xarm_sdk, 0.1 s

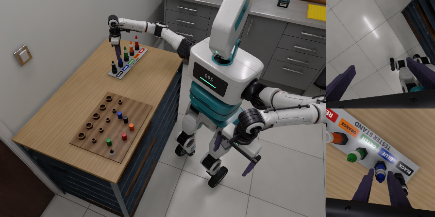R 208 -706 102, 0 1 -100, 67 74 0, 33. L 388 327 308, 0 0 -100, 0 -100 0, 128. Base. Camera 865 448 1129, -43 -46 -78, -74 67 1
right.set_servo_cartesian([207.9, -706.2, 101.8, 179.9, -0.4, 137.9])
right.set_gripper_position(220)
left.set_servo_cartesian([387.8, 326.8, 308.3, -180.0, 0.0, 0.0])
left.set_gripper_position(850)
base.move(0.0, 0.0, 0.0)

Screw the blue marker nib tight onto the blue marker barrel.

right.set_servo_cartesian([207.7, -705.9, 101.7, 179.9, -0.4, 165.2])
